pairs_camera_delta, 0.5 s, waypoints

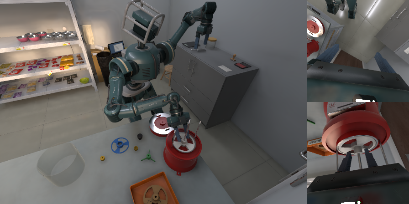R 153 182 721, 26 97 3, 91 -25 32, 40. L 320 -387 954, -2 75 66, 70 -47 54, 110. Base. Camera 775, 1 -75 -66

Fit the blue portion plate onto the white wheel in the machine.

R: position x=-50 y=-51 z=-11 rotation rx=+1.3 ry=-5.0 rz=-3.6 grip=+17 | L: position x=+0 y=+0 z=+0 | base forward=+0 left=+0 turn_left=+0.0
